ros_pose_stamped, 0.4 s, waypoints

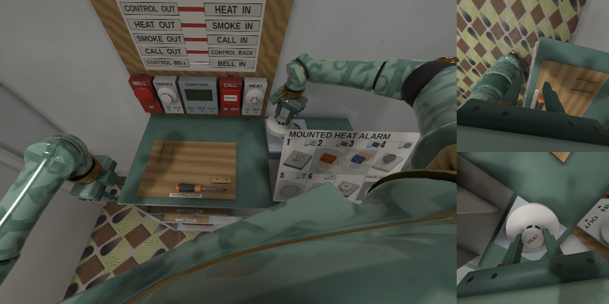R 456 -419 1006, -1 1 -100, 93 37 0, 41. L 392 223 1011, 0 0 -100, 90 -43 0, 42. Base. Camera 90 -27 1513, 50 -21 -84, -38 -92 0
right_pose: {position: {x: 0.4558, y: -0.4192, z: 1.0062}, orientation: {x: -0.562, y: -0.827, z: 0.000, w: 0.005}}
right_gripper: {position: 0.0405}
left_pose: {position: {x: 0.3915, y: 0.2230, z: 1.0107}, orientation: {x: -0.845, y: -0.534, z: 0.001, w: 0.001}}
left_gripper: {position: 0.0419}
base: {forward: 0.0000, left: 0.0000, turn_left: 0.000}

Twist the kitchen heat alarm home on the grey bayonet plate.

right_pose: {position: {x: 0.4528, y: -0.4840, z: 0.9891}, orientation: {x: -0.563, y: -0.827, z: 0.002, w: 0.003}}
right_gripper: {position: 0.0308}
left_pose: {position: {x: 0.3917, y: 0.2233, z: 1.0106}, orientation: {x: -0.845, y: -0.534, z: 0.000, w: 0.000}}
